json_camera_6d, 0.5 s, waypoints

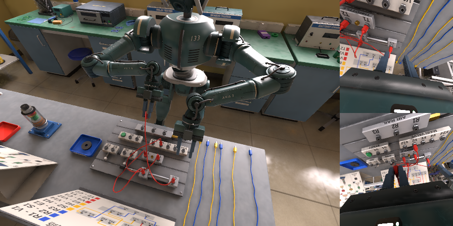R -106 9 724, -18 97 15, 96 20 -17, 13. L 57 158 624, -16 95 28, 96 21 -17, 38. Base. Camera 710, 1 -67 -74
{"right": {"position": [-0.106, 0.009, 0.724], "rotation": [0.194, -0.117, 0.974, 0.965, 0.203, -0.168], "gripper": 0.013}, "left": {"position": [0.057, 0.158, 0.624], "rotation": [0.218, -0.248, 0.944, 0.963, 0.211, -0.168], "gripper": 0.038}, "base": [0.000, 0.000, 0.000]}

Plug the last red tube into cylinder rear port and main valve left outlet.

{"right": {"position": [0.017, 0.098, 0.712], "rotation": [0.194, -0.117, 0.974, 0.965, 0.204, -0.167], "gripper": 0.000}, "left": {"position": [0.199, 0.065, 0.677], "rotation": [0.238, -0.358, 0.903, 0.963, 0.211, -0.170], "gripper": 0.040}, "base": [0.000, 0.000, 0.000]}
